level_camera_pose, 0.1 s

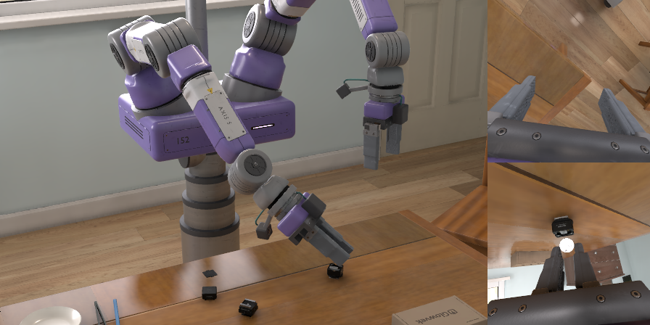R 163 641 1203, 74 62 -28, 35 0 94, 19. L 276 548 1458, 0 100 1, 57 0 82, 94. Camera 691, -1 36 93, 100 2 0
R541660551574562472535500594019 L569637614500600501557500582094

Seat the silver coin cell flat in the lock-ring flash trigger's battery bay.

R541661551574562472535500594016
